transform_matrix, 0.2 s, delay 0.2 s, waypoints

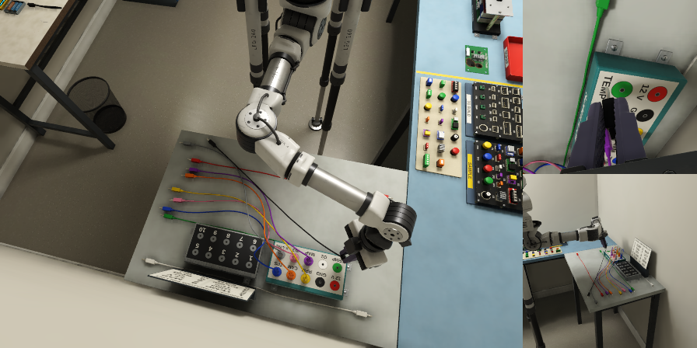R 823 135 92, 18 -28 -94, 95 32 8, 11. Base. Camera 967 -36 952, -39 -7 -92, -6 100 -5
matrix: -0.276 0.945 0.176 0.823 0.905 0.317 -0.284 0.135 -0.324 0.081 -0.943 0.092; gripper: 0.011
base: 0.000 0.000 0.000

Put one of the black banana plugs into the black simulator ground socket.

matrix: -0.333 0.907 0.258 0.879 0.735 0.422 -0.531 0.087 -0.591 0.013 -0.807 0.081; gripper: 0.000
